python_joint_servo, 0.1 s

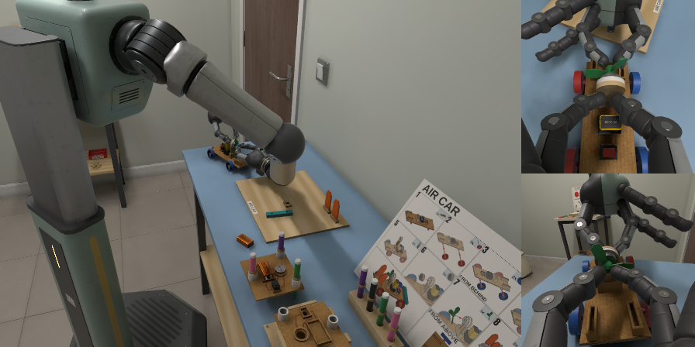R joints 35 51 -87 80 15 51 141, 497 -121 86, 26 96 -1, 96 -26 -1, 4, tips 0 -12 145, 23 100 132, 0 10 146, -23 100 131. L joints 58 24 -75 73 -59 17 116, 516 -56 94, -20 -74 -64, -96 27 0, 3, tips 0 11 145, 23 -103 129, 0 -10 147, -23 -103 129. Torso joints 834. Base. Camera -479 -930 743, 69 51 -52, 60 -80 2
right.servo_j([0.615, 0.893, -1.512, 1.391, 0.268, 0.887, 2.458])
right.gripper.move(0.004)
right.move_thumb(0.000, -0.012, 0.145)
right.move_index(0.023, 0.100, 0.132)
right.move_middle(0.000, 0.010, 0.146)
right.move_ring(-0.023, 0.100, 0.131)
left.servo_j([1.013, 0.412, -1.314, 1.275, -1.031, 0.303, 2.017])
left.gripper.move(0.003)
left.move_thumb(0.000, 0.011, 0.145)
left.move_index(0.023, -0.103, 0.129)
left.move_middle(0.000, -0.010, 0.147)
left.move_ring(-0.023, -0.103, 0.129)
torso.move(0.834)
base.move(0.000, 0.000, 0.000)

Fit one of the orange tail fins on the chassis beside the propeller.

right.servo_j([0.625, 0.930, -1.529, 1.410, 0.282, 0.895, 2.459])
right.gripper.move(0.013)
right.move_thumb(0.000, -0.016, 0.145)
right.move_index(0.023, 0.104, 0.128)
right.move_middle(0.000, 0.014, 0.146)
right.move_ring(-0.023, 0.103, 0.129)
left.servo_j([1.023, 0.441, -1.306, 1.285, -1.049, 0.321, 2.010])
left.gripper.move(0.017)
left.move_thumb(0.000, 0.019, 0.145)
left.move_middle(0.000, -0.017, 0.147)
